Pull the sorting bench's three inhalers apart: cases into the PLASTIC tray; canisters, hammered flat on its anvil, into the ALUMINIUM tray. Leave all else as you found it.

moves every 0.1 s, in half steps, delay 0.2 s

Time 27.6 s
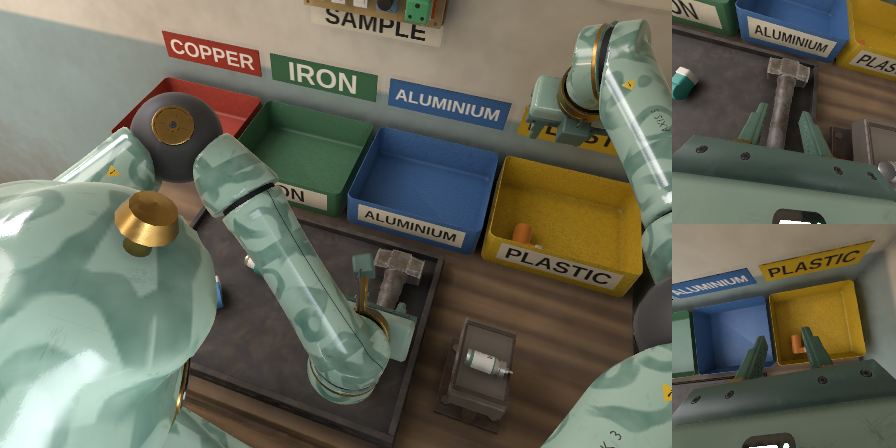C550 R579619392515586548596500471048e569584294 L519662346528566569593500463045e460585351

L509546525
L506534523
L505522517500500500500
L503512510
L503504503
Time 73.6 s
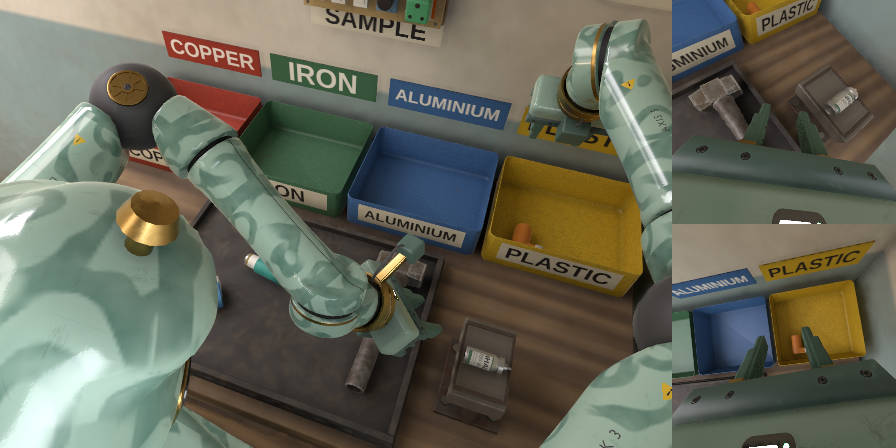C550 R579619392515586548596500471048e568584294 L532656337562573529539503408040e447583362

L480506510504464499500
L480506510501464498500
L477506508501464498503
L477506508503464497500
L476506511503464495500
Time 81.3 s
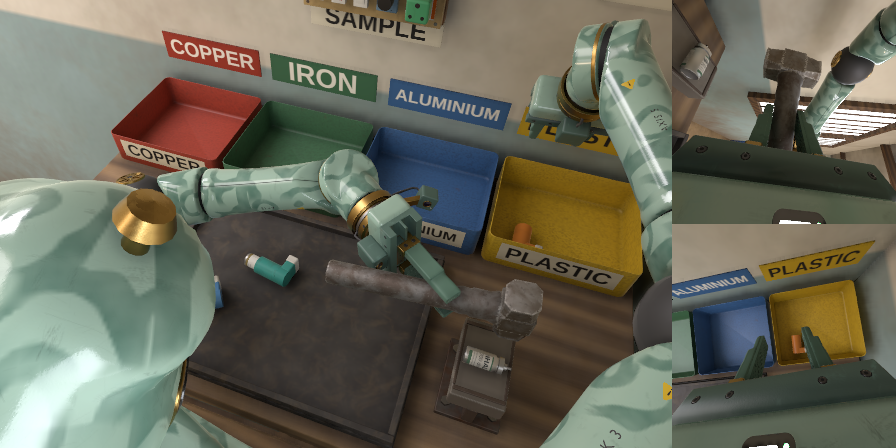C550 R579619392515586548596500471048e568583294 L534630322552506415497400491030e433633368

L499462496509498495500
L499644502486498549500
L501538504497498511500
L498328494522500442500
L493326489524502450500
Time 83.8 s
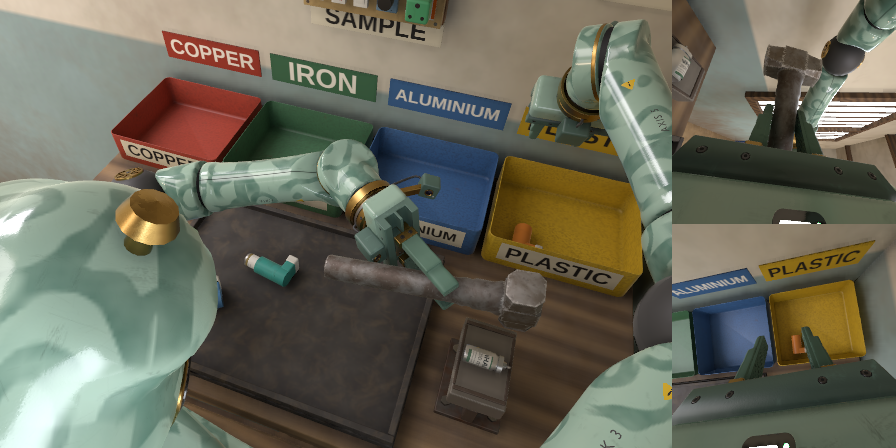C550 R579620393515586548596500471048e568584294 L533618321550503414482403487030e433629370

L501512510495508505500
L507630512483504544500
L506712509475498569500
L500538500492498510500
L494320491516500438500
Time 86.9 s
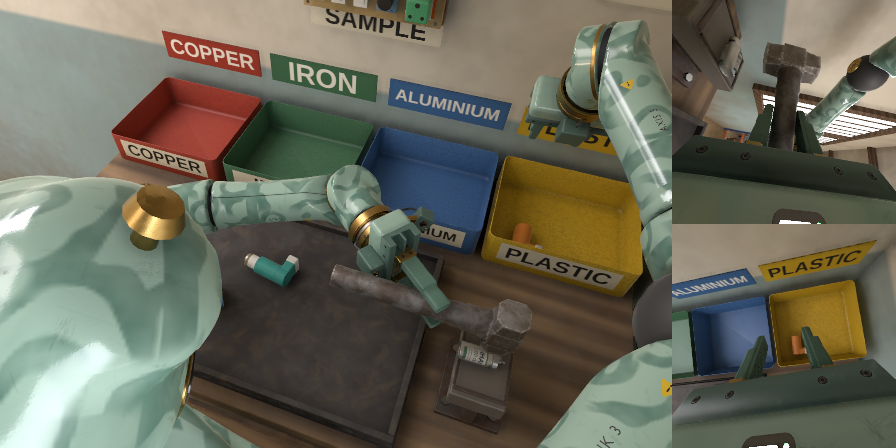C550 R580620393515586548596500471048e568584294 L533626324547502412492401493030e434632368

hold
L499494498
hold
L496492493498498494500
L492494492498496494500
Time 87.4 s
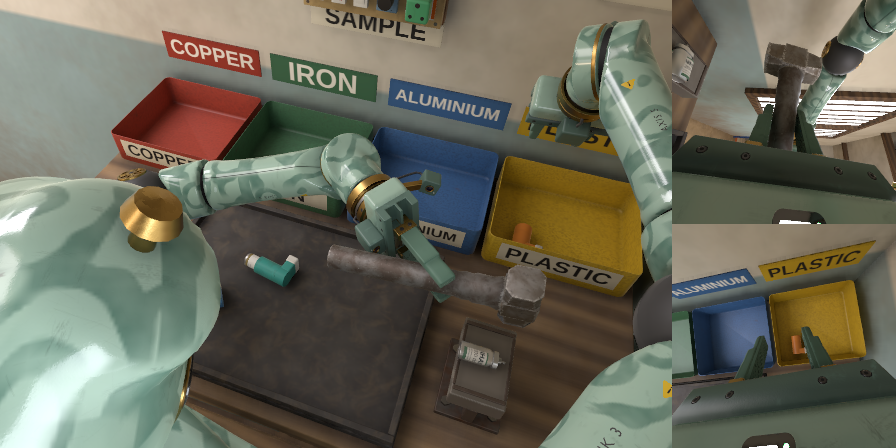C550 R579619393515586548596500471048e568584294 L532618324547503412484402488030e434629369

L493568496491494519500e480520501
L499698502475496562500e491552482
L501646504481498546500e500544484
L498408494508500467500e498482509
L497382495517498464500e494462518
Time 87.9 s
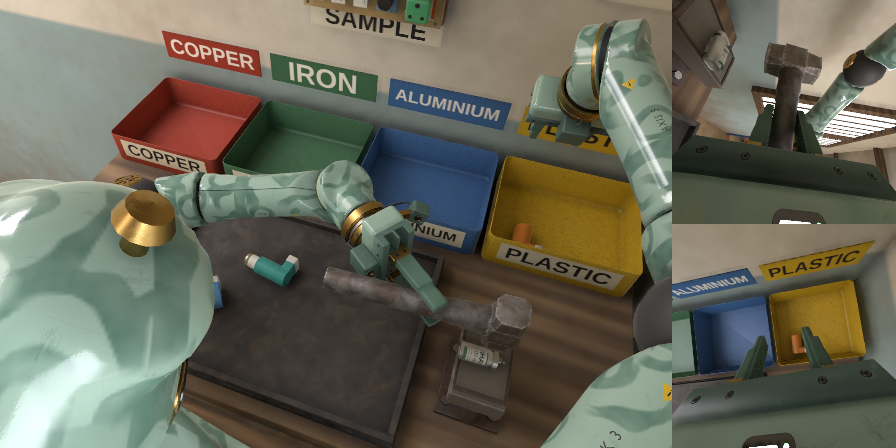C550 R579619392515586548596500471048e568583294 L531638323549507413506400496030e431634368

L495572497490500523500e505522486
L499624502483500538500e504542482
L500410500508502467500e496484509
L494308493525500439500e498442525
L488368487513502457500e503466510
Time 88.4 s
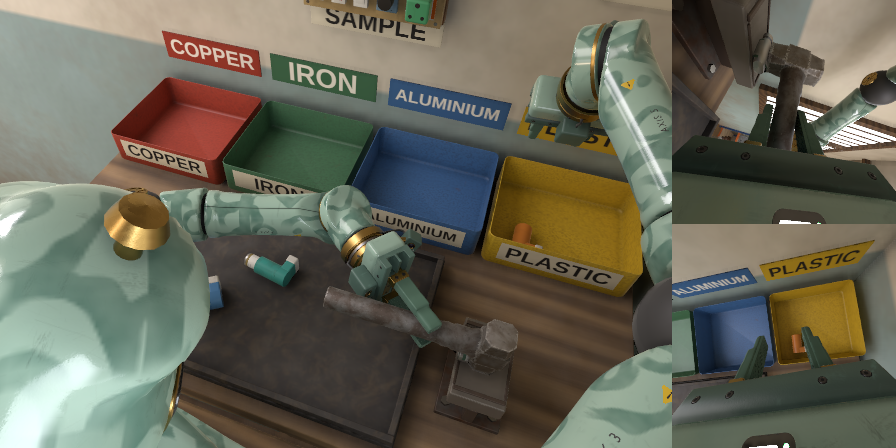C550 R579619392515586548596500471048e568584294 L531642323549505413509400499030e431637367

Le502500499
L501496504497500495500
hold
hold
hold
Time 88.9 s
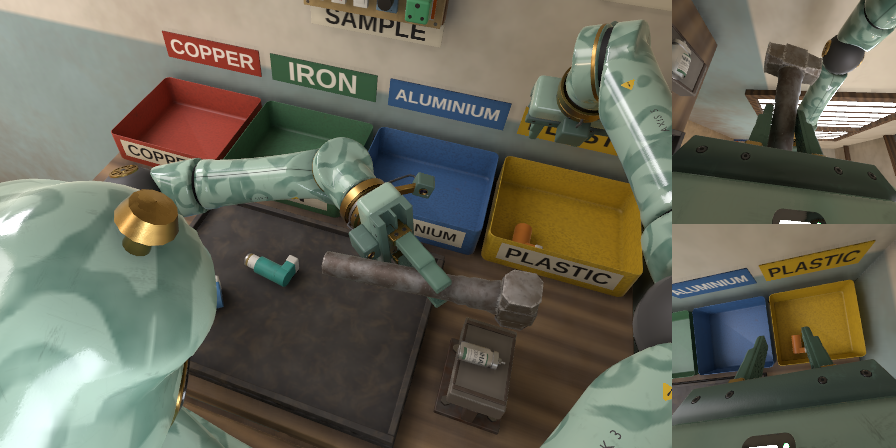C550 R579620393515586548596500471048e568584294 L531618322550503413483402487030e431629371

L497496497497498497500
L499522498493494506500
L502634501480494543500
L501710504472498567500
L498538501492500510500
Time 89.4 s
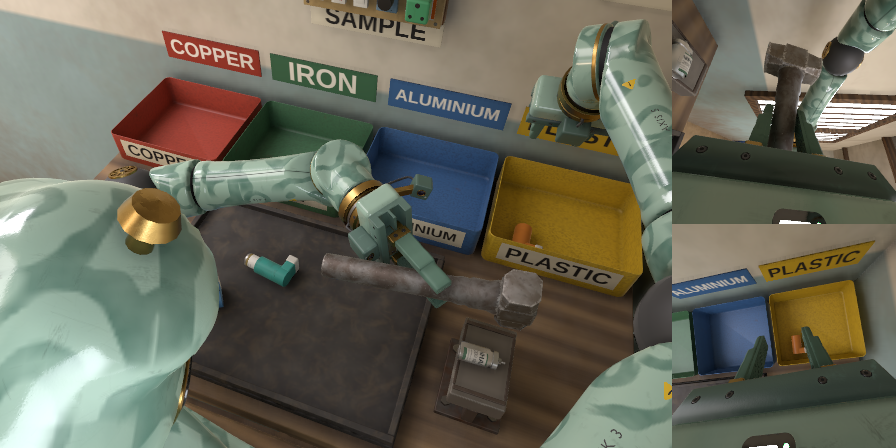C550 R579619392515586548596500471048e568584294 L531620322552503415486402488030e430630371

L497348495519500447500
L498460494505500488500
L498642501483498546500
L501540502494500510500
L497326497519502441500
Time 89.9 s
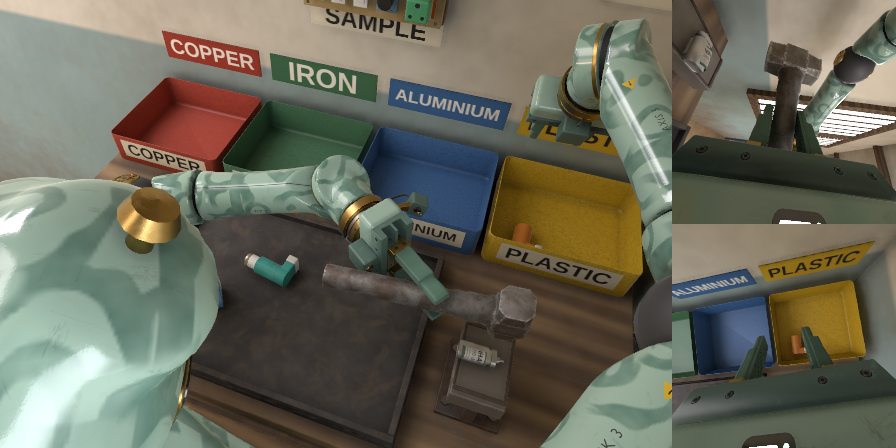C550 R579619392515586549596500471048e568583294 L531630322552504415498400494030e430633369

L494324491522500444500
L491426490
hold
hold
hold
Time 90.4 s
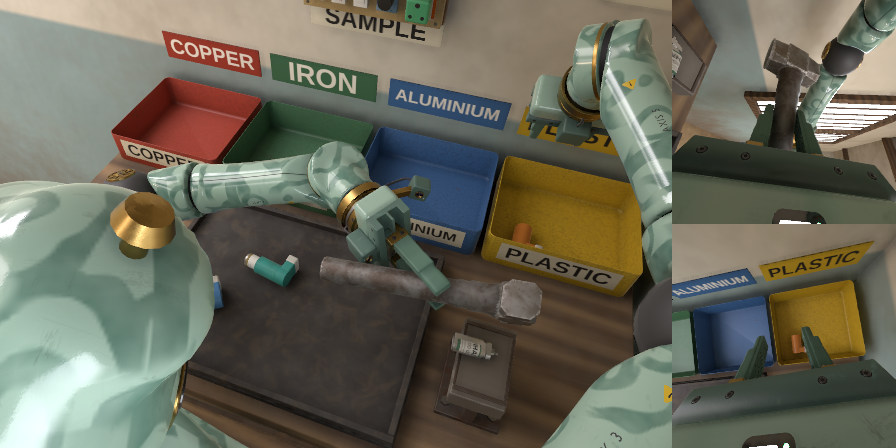C550 R579619392515586549596500471048e568584294 L530618321552502415484402488029e430630371

hold
L497492497
hold
hold
L497494497
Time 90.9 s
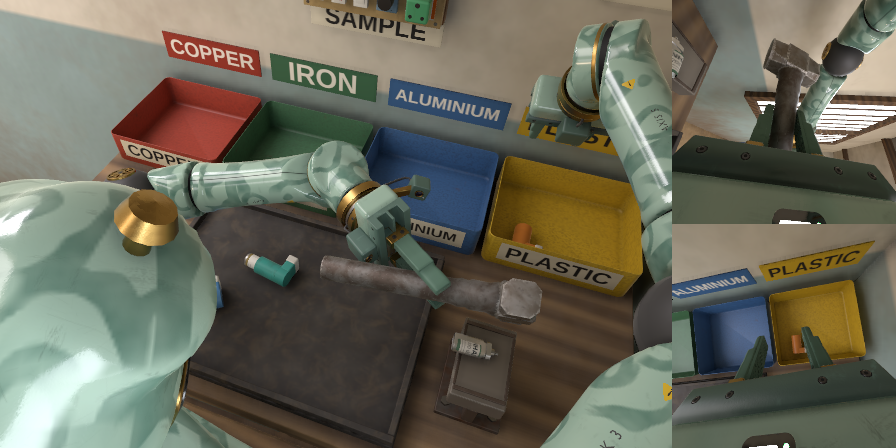C550 R579619392515586548596500471048e568584294 L530618322552502415485402488029e430630371

hold
hold
L496502501505498497500
L493512506513494501500
L487520512521492503500
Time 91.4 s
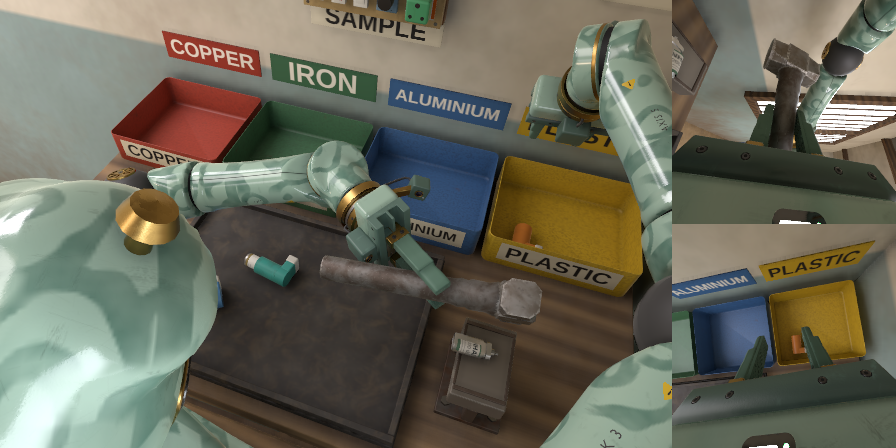C550 R579619392515586548596500471048e568584294 L530618322552502415485402488028e430630371

L483528515528490505500
L481526515532490504500
L481524515532488502500
L483520515531486498500
L484518517531486498500
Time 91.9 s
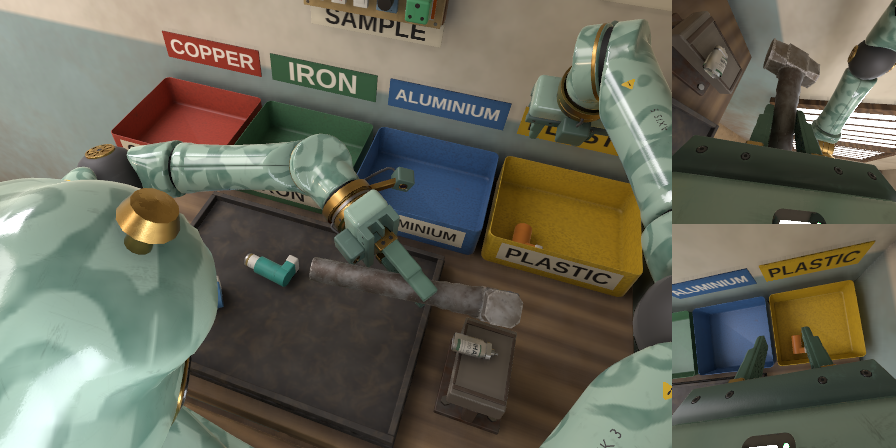C550 R579619392515586548596500471048e568584294 L527626325558526423494407464028e423621375

L484514517529484499500
L486514518529480499500
L489514520529480499500
L489514522529482501500
L492518523528482503500
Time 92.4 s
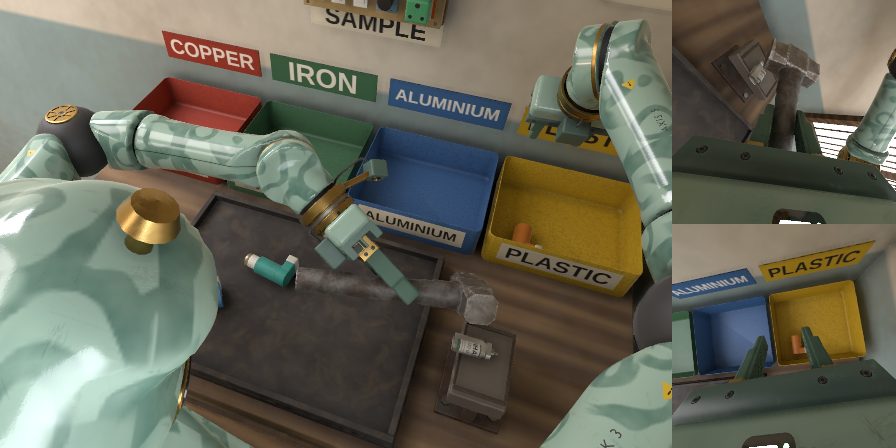C550 R579619392515586548596500471048e568584294 L523633331568549446506422438028e415607378

L494522524526480505500
L496526524524478506500
L498526523524478506500
L500528523522476506500e531464484
L501528520520472505500e534482487
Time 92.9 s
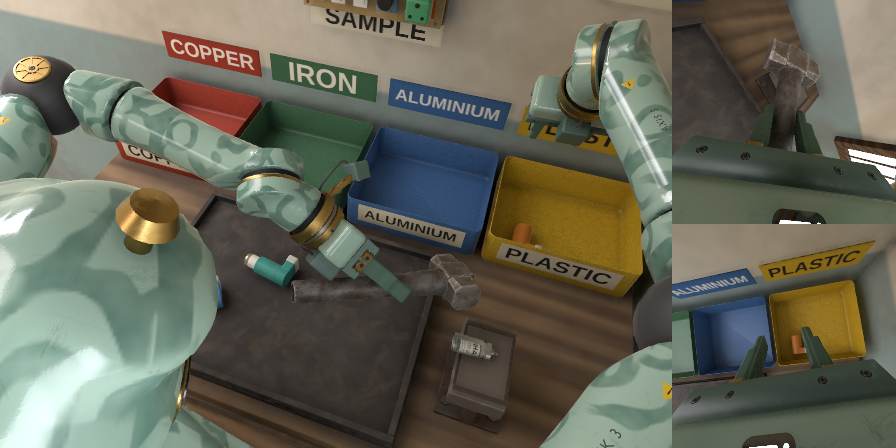C550 R579619392515586548596500471048e568584294 L522641338572565475526442423028e415588376

L502526516517472502500e535504491
L504524514516470500500e543510489
L503522512516468500500e548506485
L502520508516468500500e551504482
L502518508516468500500e557498474
